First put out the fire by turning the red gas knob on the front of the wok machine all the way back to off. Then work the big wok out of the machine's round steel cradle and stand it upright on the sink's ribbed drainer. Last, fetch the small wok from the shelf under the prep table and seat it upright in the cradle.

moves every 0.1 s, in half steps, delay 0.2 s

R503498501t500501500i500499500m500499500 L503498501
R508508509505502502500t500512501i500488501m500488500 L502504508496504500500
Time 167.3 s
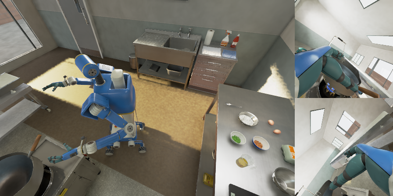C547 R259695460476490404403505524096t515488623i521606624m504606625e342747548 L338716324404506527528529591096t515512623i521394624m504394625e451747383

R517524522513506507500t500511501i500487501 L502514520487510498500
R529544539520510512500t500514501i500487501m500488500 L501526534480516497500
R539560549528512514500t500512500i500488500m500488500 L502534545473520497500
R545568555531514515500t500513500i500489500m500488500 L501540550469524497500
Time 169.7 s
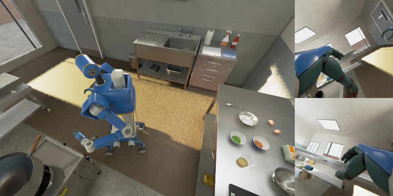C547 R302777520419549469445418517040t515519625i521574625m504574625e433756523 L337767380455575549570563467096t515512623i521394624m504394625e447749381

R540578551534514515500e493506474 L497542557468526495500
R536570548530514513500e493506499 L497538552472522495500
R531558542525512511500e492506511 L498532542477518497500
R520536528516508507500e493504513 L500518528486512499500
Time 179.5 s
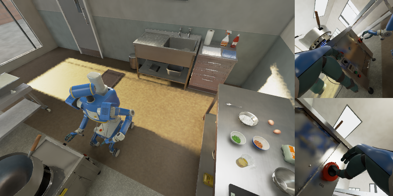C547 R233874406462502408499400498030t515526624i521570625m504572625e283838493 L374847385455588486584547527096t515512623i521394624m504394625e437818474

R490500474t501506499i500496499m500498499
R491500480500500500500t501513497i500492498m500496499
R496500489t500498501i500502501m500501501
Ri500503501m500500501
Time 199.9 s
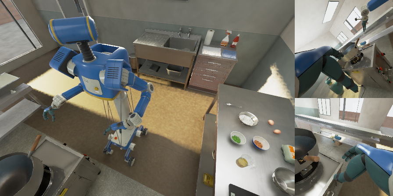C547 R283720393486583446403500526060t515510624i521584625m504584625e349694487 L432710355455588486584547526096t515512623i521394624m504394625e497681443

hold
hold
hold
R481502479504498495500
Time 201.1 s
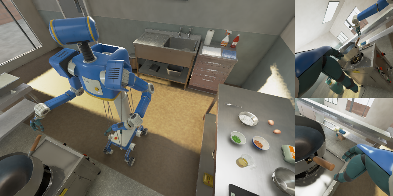C547 R268724366503591458402511517060t515510624i521584625m504584625e324698457 L433710355455588486584547526096t515512623i521394624m504394625e497681443

R473534432
R478530444
R482524455
R491512475
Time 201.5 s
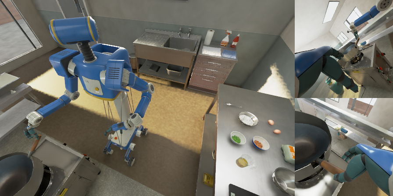C547 R262732353504591459402512517060t515510624i521584625m504584625e320696444 L433710355455588486584547526096t515512623i521394624m504394625e497681443

R498502492
hold
hold
hold
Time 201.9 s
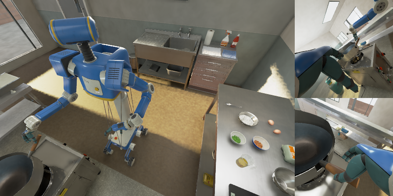C547 R261734349503591459402511517060t515510624i521584625m504584625e319696440 L433710354455588486584547526096t515512623i521394624m504394625e497681443

hold
R502498503
hold
hold
hold
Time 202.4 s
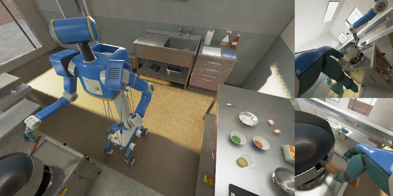C547 R261734349503591459402511517060t515510624i521584625m504584625e320696441 L433710354455588486584547526096t515512623i521394624m504394625e497681443

R503510496
R502524487500498500500
R504540479
R505546476t500502500i500499500
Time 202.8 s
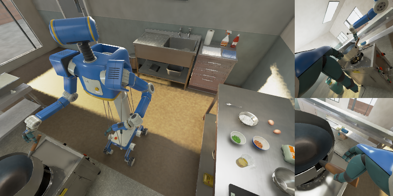C547 R261735349503591459402511517060t515510624i521584625m504584625e320696440 L433710355455588486584547526096t515512623i521394624m504394625e497681443

R505548476i500498500m500498500
R503542480t500505500i500495500m500495500
R503538485t500501500i500499500m500499500
R502532487t501509499i500494500m500498500
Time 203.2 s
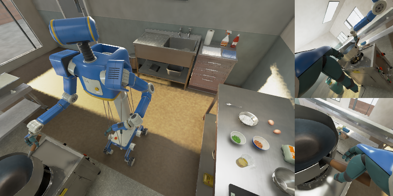C547 R262745344504591459402511517057t515511624i521583625m504583625e321695435 L433710354455588486584547526096t515512623i521394624m504394625e497681443

R501526490t500504500i500496500m500496500
R501518490t501513499i500491500
R502510495t500499500i500499500
Rt500510499i500493500m500497500
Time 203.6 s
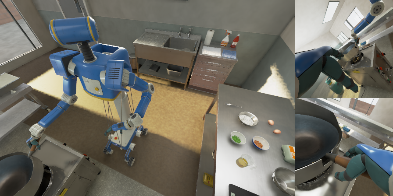C547 R262752341504591459402511517046t516517624i521578625m504579625e322695431 L433710355455588486584547526096t515512623i521394624m504394625e497681443

Rt499495500i500503500m500499500
Rt499502500i500496500m500496500
Rt500501500i500496500m500496500
Ri500496500m500496500
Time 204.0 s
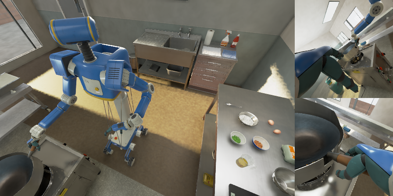C547 R262753340504591459402511517038t515522624i521574625m504576625e322695431 L433710354455588486584547526096t515512623i521394624m504394625e497681443

Rt500503500i500496500m500496500
Rt500502500i500496500m500496500
Rt500502500m500496500
Rt500502500i500496500m500496500
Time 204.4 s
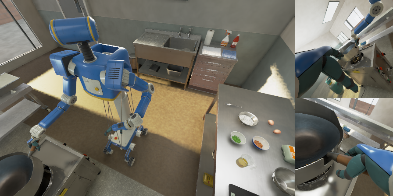C547 R262753340504591459402511517031t515524624i521569625m504571625e322695431 L433710354455588486584547526096t515512623i521394624m504394625e497681443

Rt500503500i501496500m500496500
Rm500496500
Rt500500501i500496500m500496500
Rt500497500i500496500m500496500
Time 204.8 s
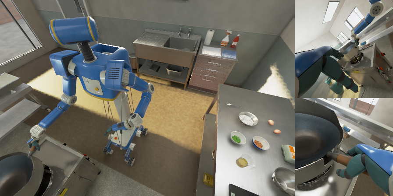C547 R262753340504591459402511517024t515526624i521564625m504566625e322695431 L433710355455588486584547526096t515512623i521394624m504394625e497681443

Ri500496500m500496500
Rt500498500i500496500m500496500
Ri500496500m500496500
Ri500496500m500495500
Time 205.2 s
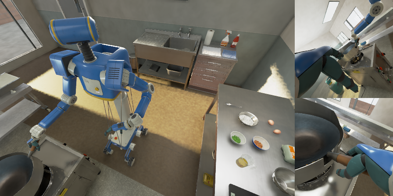C547 R262753340504591459402511517021t515524624i521560625m504562625e322695431 L433710354455588486584547526096t515512623i521394624m504394625e497681443

Ri500499500m500495500
Ri500501500m500495500
Rm500495500
Rm500495500
